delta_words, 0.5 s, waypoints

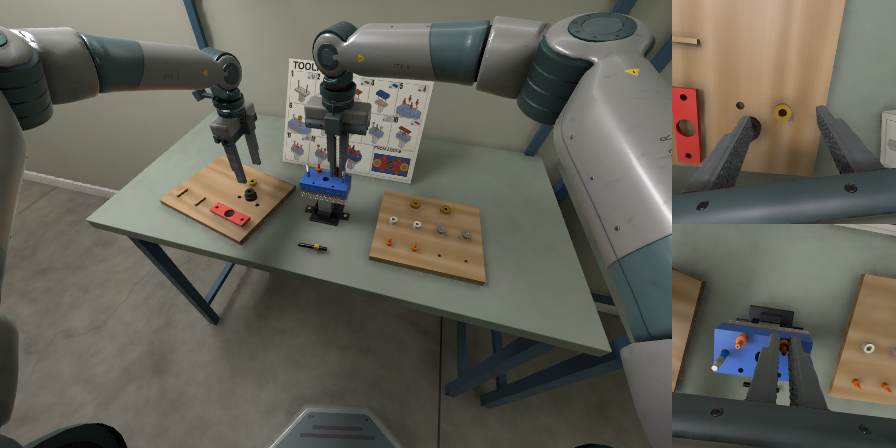R 5 415 527, 0 100 -1, 97 0 -26, 11. L -245 476 614, 0 100 -1, 26 1 96, 76. Base. Head 2 49. Camera 1400, 0 76 65, 100 0 0

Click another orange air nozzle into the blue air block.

R up 2 tipaway 0 close 11 L up 1 tipaway 0
